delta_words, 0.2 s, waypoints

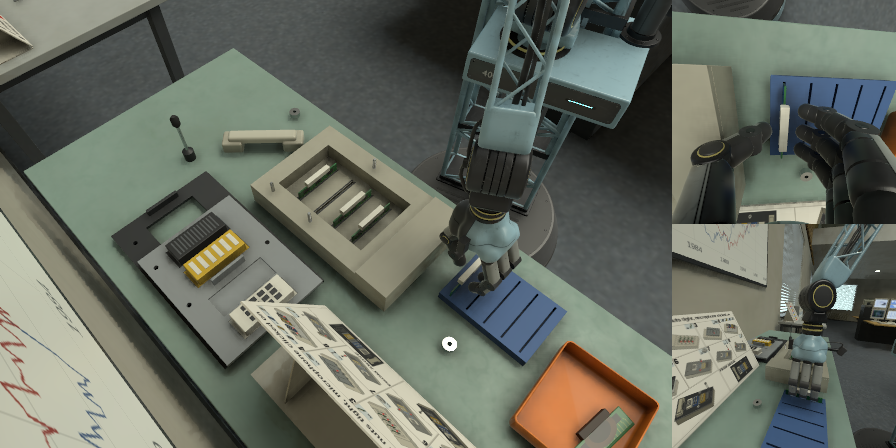R 242 835 446, 6 100 -6, 70 -8 -71, 32, tips 0 -29 176, 30 27 178, 0 26 178, -30 26 178. Base. Camera 899, -2 84 55, 100 3 0

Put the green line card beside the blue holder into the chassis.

R down 4 tipaway 0 open 1t500500500i500500501m500500501r500500500 B500500500
